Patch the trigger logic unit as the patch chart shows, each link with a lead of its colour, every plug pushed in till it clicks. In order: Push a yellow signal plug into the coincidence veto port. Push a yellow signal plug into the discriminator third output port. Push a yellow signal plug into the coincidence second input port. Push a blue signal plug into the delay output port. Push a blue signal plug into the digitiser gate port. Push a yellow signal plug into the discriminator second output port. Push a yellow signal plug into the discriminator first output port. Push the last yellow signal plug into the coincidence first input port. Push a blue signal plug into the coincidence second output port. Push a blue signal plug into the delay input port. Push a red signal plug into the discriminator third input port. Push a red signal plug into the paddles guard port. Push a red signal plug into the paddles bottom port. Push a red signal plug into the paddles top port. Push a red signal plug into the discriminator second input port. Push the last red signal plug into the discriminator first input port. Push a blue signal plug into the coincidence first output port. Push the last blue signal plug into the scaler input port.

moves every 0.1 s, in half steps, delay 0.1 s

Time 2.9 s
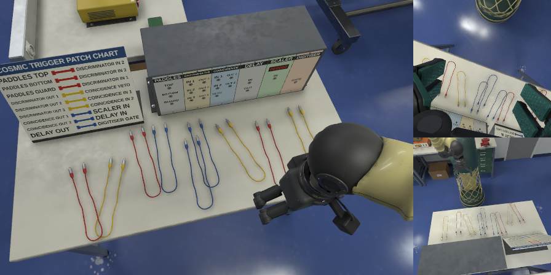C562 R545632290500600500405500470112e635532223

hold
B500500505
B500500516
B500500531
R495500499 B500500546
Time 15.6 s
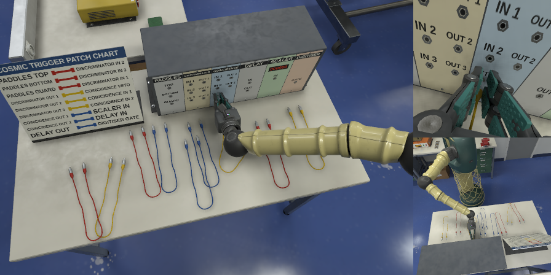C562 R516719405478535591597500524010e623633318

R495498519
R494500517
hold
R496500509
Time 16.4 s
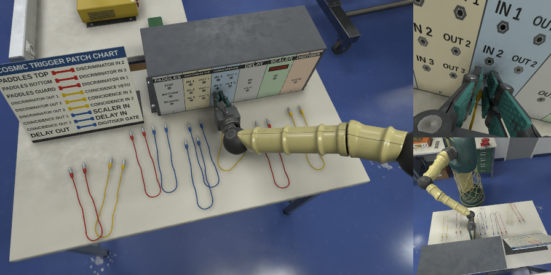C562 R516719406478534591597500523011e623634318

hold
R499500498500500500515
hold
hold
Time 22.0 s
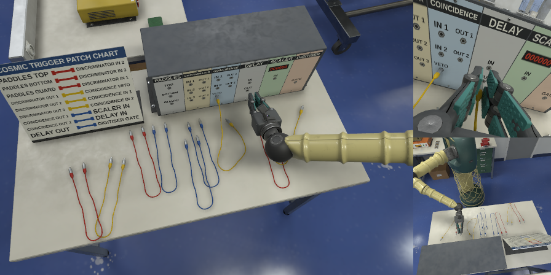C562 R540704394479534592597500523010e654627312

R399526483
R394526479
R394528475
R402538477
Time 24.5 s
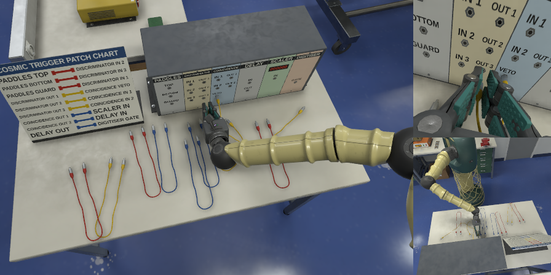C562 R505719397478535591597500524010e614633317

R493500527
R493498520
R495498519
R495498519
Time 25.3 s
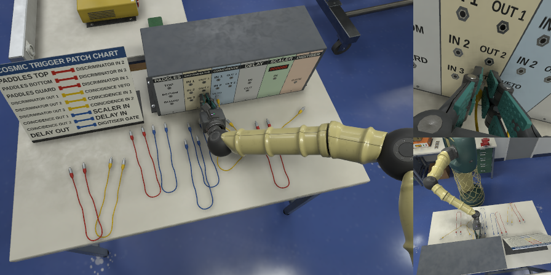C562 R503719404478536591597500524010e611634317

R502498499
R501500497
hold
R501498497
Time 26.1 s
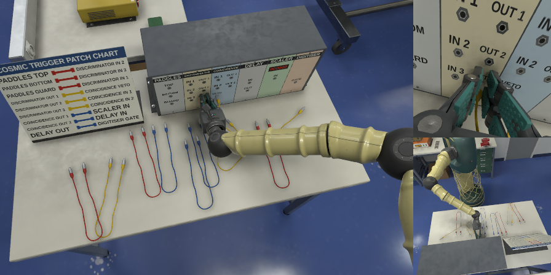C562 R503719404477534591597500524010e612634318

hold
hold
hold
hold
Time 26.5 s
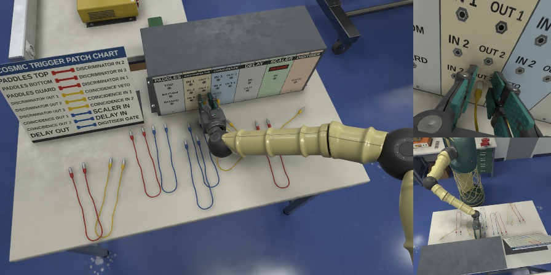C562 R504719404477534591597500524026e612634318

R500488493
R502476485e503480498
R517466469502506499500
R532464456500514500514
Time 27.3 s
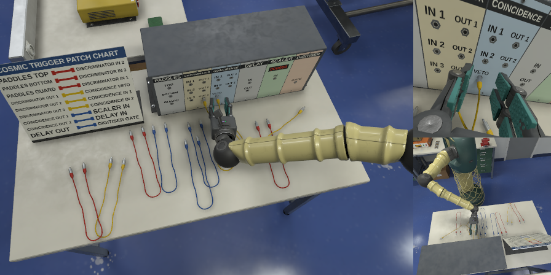C562 R521712394499534594600501501040e621628317

R608518522499538498500
R608522524500538500500
R609524526502538499500
R608524524501538497500
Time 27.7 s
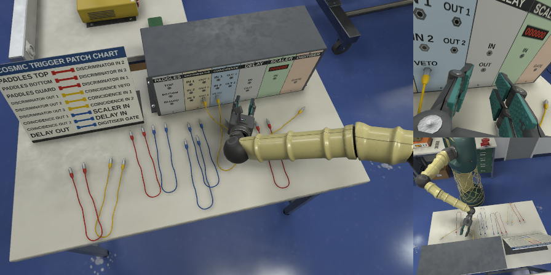C562 R545716399524534591597500474040e627631317

R607524523499538498500
R607524520500538500500
R610524513500538500500
R608524510500538500500
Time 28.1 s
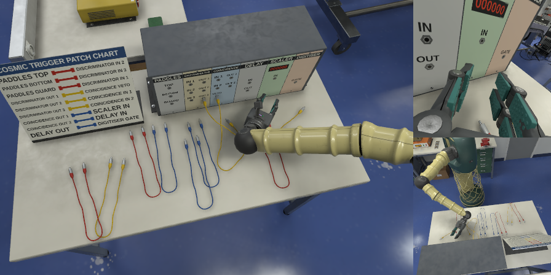C562 R568721404548534581586500449040e633635317

R610524509500536500500
R606526506500530500500
R588524503501520497500
R564518502501510497500
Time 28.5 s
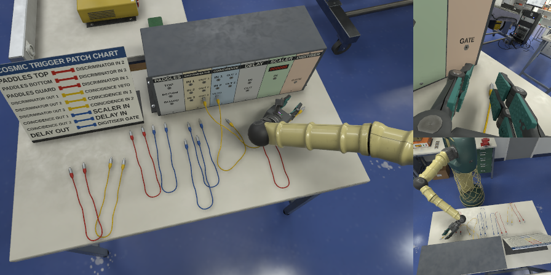C562 R590727405564534569573500432040e640639317

R533510501500504500500
R511502498
hold
R501498497
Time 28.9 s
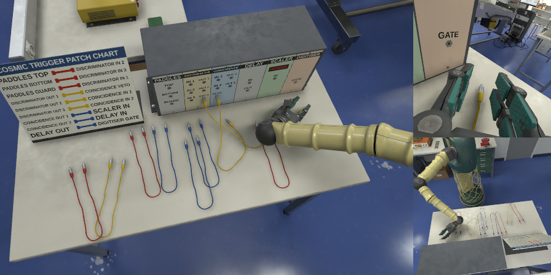C562 R594728406565534568572500431040e642640316

R502498499500500500488
R508504502
R513512506
R518524508
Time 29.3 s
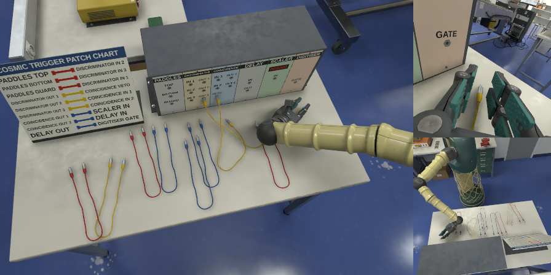C562 R596730406565534568572500431028e643641316

R520530507500502500500
R516528504
R505520501
R499510498
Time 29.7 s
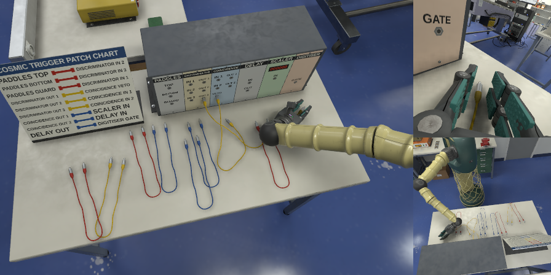C562 R600736408566534567571500430028e642643316

hold
hold
R499500498500500500490
R499500498500500500490
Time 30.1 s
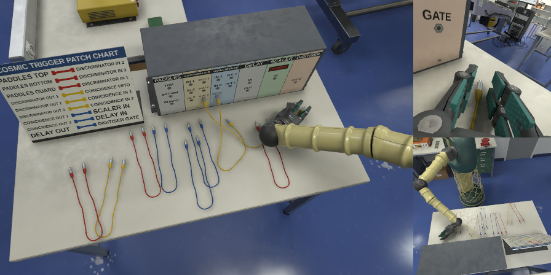C562 R599736408566534567571500430027e642644317

R499500498500500500490
R499500498500500500491
R499500498500500500491
R499500498500500500494
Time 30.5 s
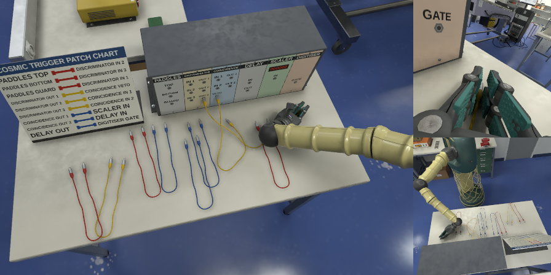C562 R599736408566534567571500430011e642644317

R499500498500500500494
R500500500498500501494
R499496498
R497482499
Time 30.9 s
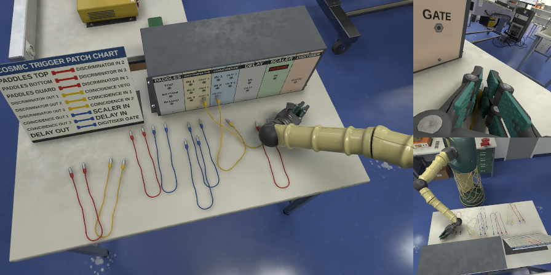C562 R599736407566535567571500430011e642643316

R489464497502496499500
R469448491500486500500
R448438487500478500500
R431436483500470500500
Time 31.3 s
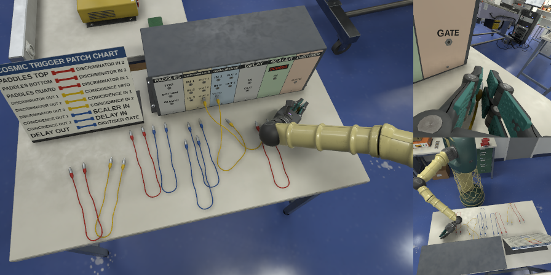C562 R595728407561535571576500435011e644640316

R420440483502466499500
R417440482502464499500
R415440483500464500500
R415440483500462500500
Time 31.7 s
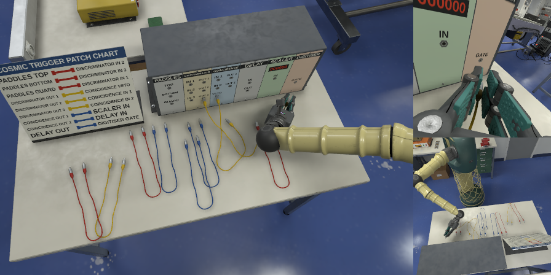C562 R575713402538534586591499459011e648631314

R414444481500462500500
R412458481501462502500
R407474481501462502500
R403488481500462500500
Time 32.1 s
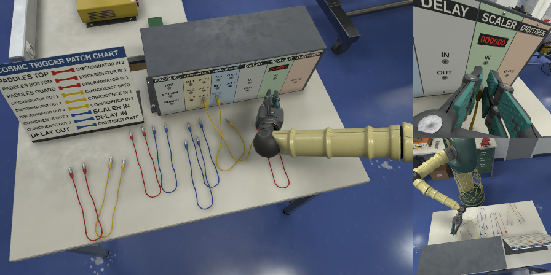C562 R556704398513534593599500486011e649626313

R400500480500464500500
R399508479500462500500
R399510479500464500500
R402508479500470500500
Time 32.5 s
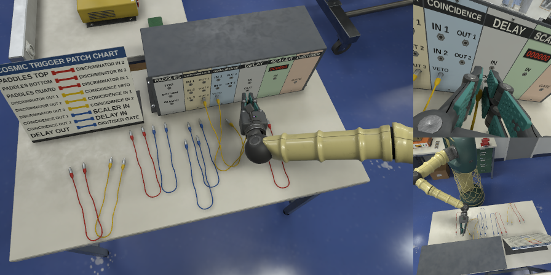C562 R535705394488534593599500513011e642625314

R413508482500478500500
R434506486500486500500
R460504491
R484502496
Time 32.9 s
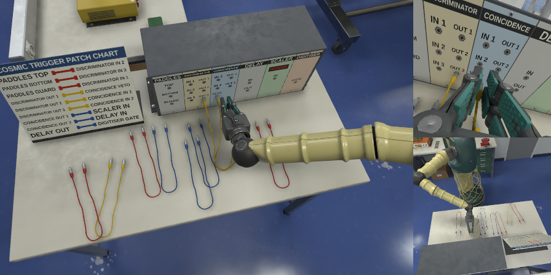C562 R520706391478534591597499523011e633625315

hold
R499500498
hold
hold
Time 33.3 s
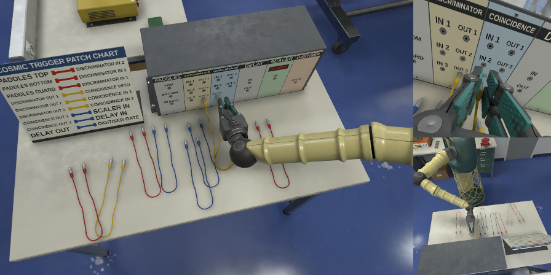C562 R519707391478534591597500524011e633625315

R494498522
R490498546
R488500554498500501500
R491498547
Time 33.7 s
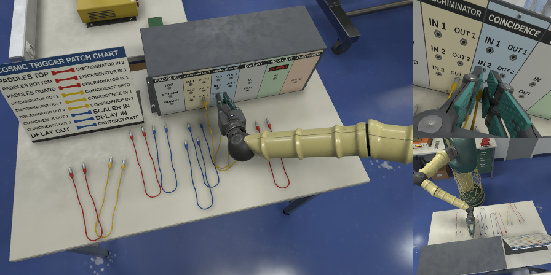C562 R518707399478535591597500523011e629626316

R494496536
R494496525
R492498518
R492498518
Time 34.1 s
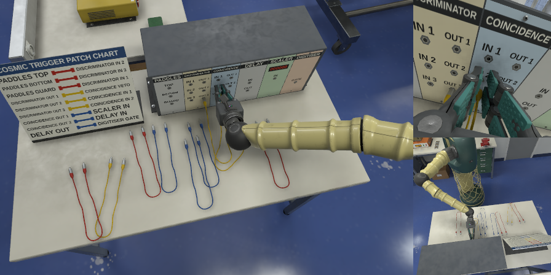C562 R516706405478535591597500523011e627626316

R494500517
R496500516
R497500511
hold
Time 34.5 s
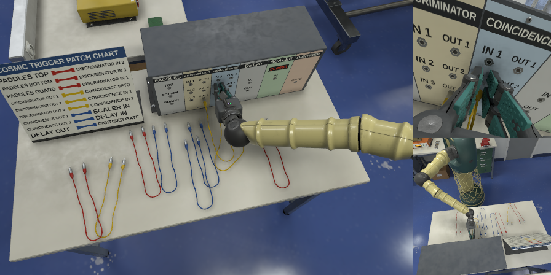C562 R516706407478536591597500523011e626626316

R498500504
R499500498
R501500497
hold
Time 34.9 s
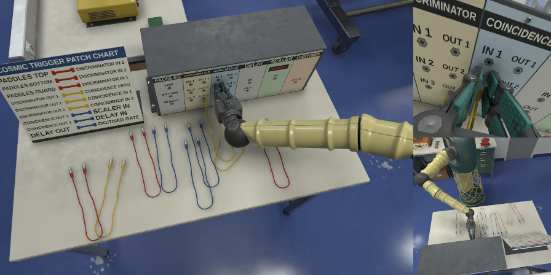C562 R516706407478535591597500523011e626627316

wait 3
R501500497
hold
R498500497
hold
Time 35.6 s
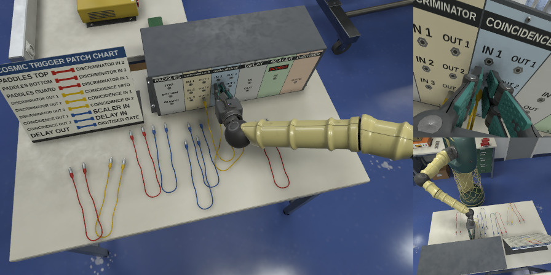C562 R516706407478534591597500523011e626627316

hold
R500500496500500500515
hold
hold
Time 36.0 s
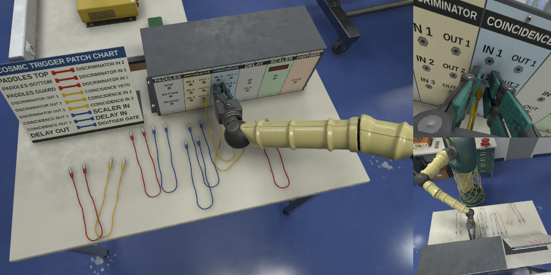C562 R516707406478534591597500523026e626627316

hold
R500492496
R501482490
R502470476
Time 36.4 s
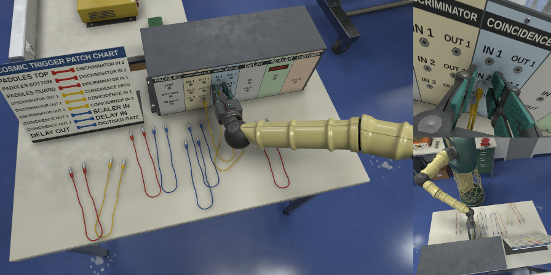C562 R516705405478534591597500523026e627626316

R499464456500498500500
R487472435500496500514
R470494422
R456520419500498500500
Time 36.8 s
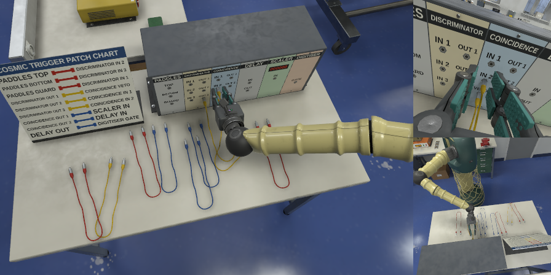C562 R514700393476534591597500525026e629622315

R454544423500496500500
R457558428500496500500
R462568429500496500500
R465572433502496499500
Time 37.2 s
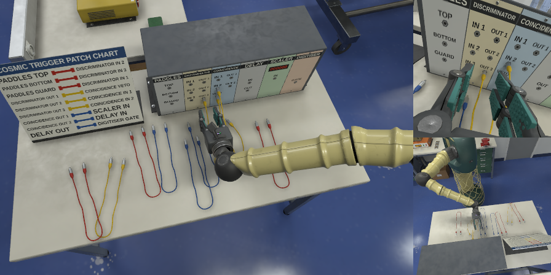C562 R505712377474534590596501528040e620627316

R467578436502496499500
R471570447
R480554463
R489532478
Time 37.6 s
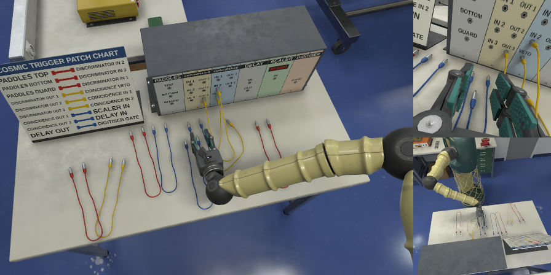C562 R499727365472534590596500529040e610634317

R497514490
hold
R499498498
R499498498
hold
R501500502500498500482
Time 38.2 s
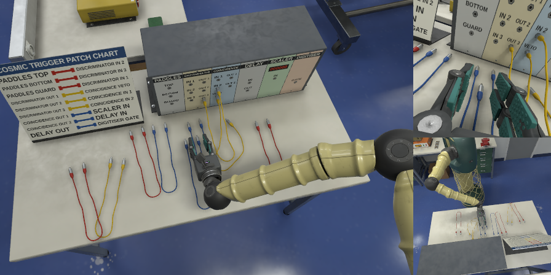C562 R498729364472534590596500529040e609635318

R502506511500500500500
R503514521
R501526525
R500532523
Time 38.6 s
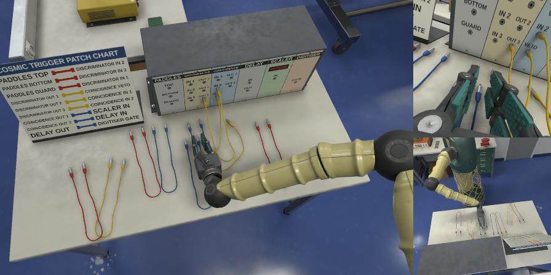C562 R499731367472534590596500529022e609637318

R501526513
R501518502
R501508497
hold
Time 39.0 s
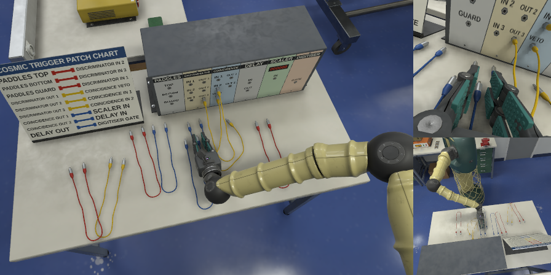C562 R499735370472533590596500529022e608640318

R499506498497500499500
hold
hold
R501504497
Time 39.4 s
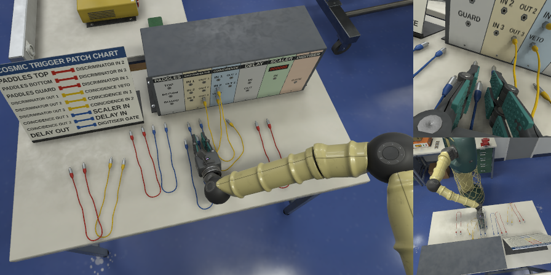C562 R499735370472534590596501529022e608640318

R501502497499500498478
hold
hold
hold
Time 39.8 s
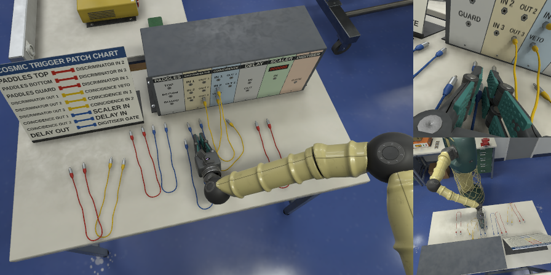C562 R498735370472534590596501529011e608640318

R502500499
R503486501
R503466501
R502440499e514458496
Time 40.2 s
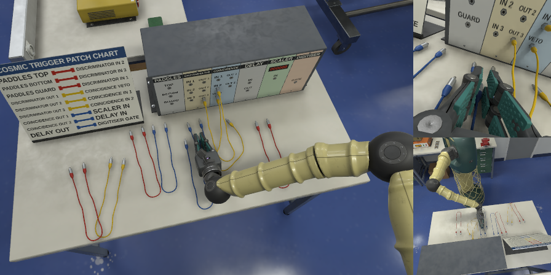C562 R499732370473534590596500529011e609638318

R503424498e520450495
R519420500e539456495
R543426505500502500500
R567436511500502500500
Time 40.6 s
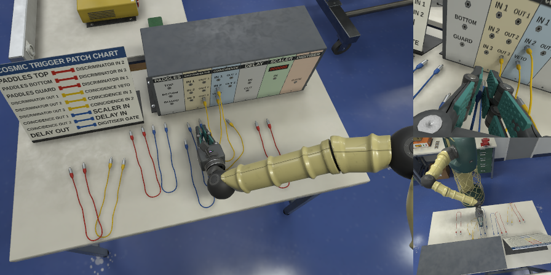C562 R504716370473534590596500529011e618628317

R582444516500504500500
R587454525
R588466531
R587484541500504500500
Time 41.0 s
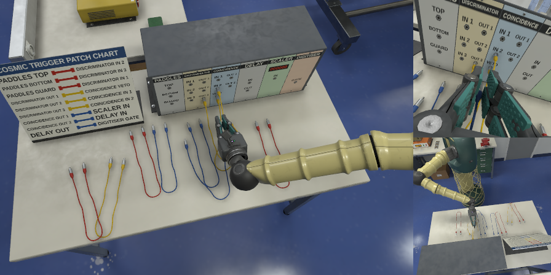C562 R522706376474535590596500527011e640624314

R586504551
R577524559502504499500
R574538561
R566546561
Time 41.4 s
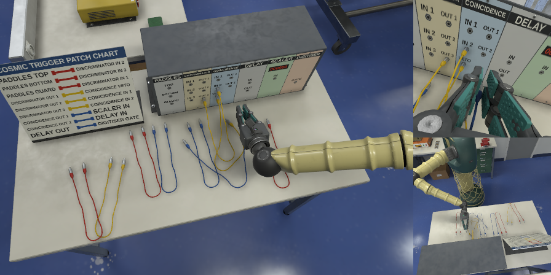C562 R540710388477534591597500524011e653628312

R559544556500502500500
R542534543
R525522527
R512508512
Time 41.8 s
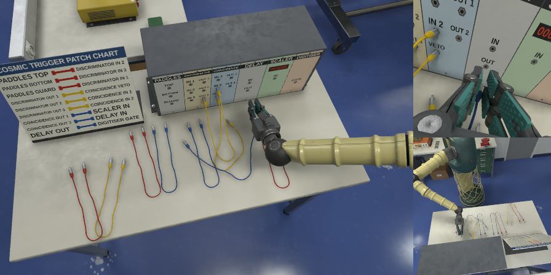C562 R549718397478534591597500524011e657632312

hold
R498498497
hold
hold
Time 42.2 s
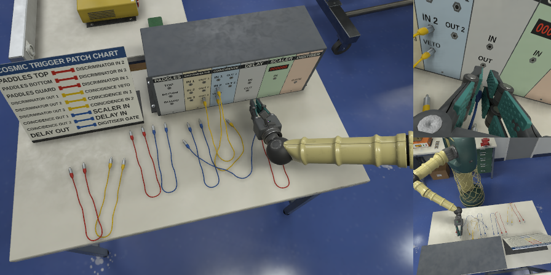C562 R550719398478534591597500524011e657633312

hold
R492498521
R487498545
R485500553
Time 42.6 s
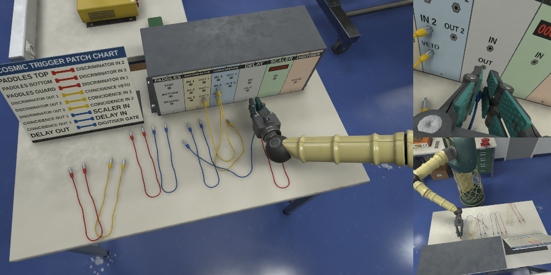C562 R548719403478534591597500524011e654633313

R488500547
R493496535
R494496525
R493498520
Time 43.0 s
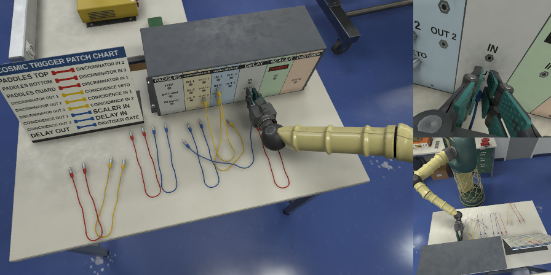C562 R546719412478534591597500524011e649633314

R492498518
R494498517
R494498517
hold
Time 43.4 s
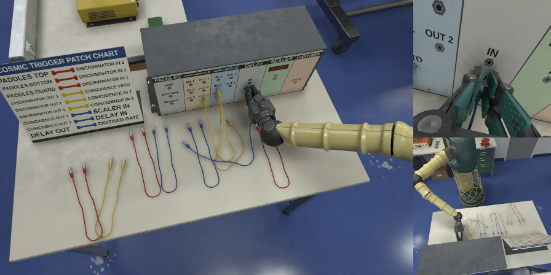C562 R546719414478536591597500523011e648633314

hold
R497498502
R498498497
R499500494
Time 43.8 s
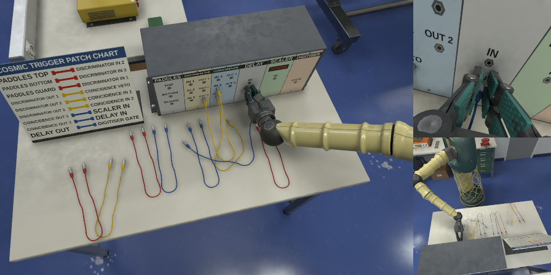C562 R546719414478535591597500523011e648633314

hold
hold
R498498497500498500515
hold
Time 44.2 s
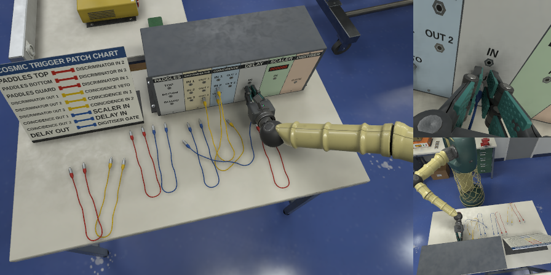C562 R546719414478534591597500524011e648633314

hold
R501498497
R503498498
R503490493
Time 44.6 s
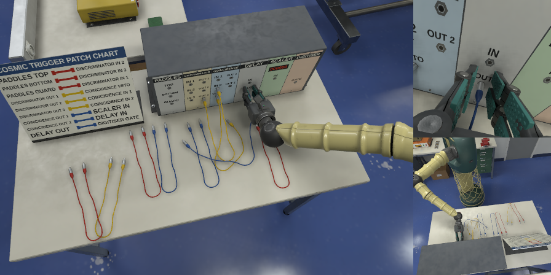C562 R546719413477534591597500524026e649633314

R503478486
R499466468500498500500
R489458446500494500514
R472458426500486500500
